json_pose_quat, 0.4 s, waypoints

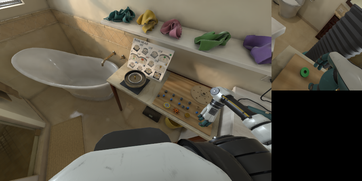R 197 -502 898, 0 1 -100, -75 67 1, 45, tips 15 17 125, 24 77 126, 6 77 125, -10 40 66, -22 39 59. Base. Head -6 56. Camera 60 -14 1549, 56 -6 -82, -11 -99 0
{"arm": {"position": [0.197, -0.502, 0.898], "rotation": [0.002, -0.409, 0.913, 0.004], "gripper": 0.045, "thumb": [0.015, 0.017, 0.125], "index": [0.024, 0.077, 0.126], "middle": [0.006, 0.077, 0.125], "ring": [-0.010, 0.040, 0.066], "little": [-0.022, 0.039, 0.059]}, "base": [0.000, 0.000, 0.000], "head": [-0.105, 0.969]}

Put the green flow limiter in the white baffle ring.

{"arm": {"position": [0.181, -0.518, 0.892], "rotation": [0.001, -0.435, 0.900, 0.000], "index": [0.023, 0.077, 0.126], "little": [-0.021, 0.039, 0.059]}}
